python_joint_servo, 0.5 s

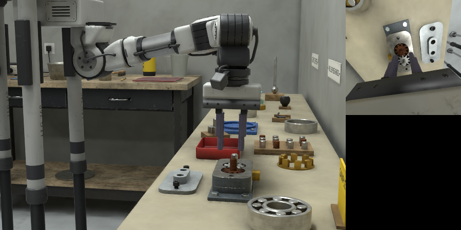R joints 5 102 93 77 77 89 8, 670 -419 954, -1 0 -100, -100 0 1, 30. Torso joints 619. Base. Camera 738 -1409 1167, -18 97 -16, 98 18 0
arm.servo_j([0.091, 1.781, 1.628, 1.348, 1.344, 1.562, 0.140])
arm.gripper.move(0.030)
torso.move(0.619)
base.move(0.000, 0.000, 0.000)

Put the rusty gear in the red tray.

arm.servo_j([0.096, 1.770, 1.638, 1.332, 1.357, 1.551, 0.153])
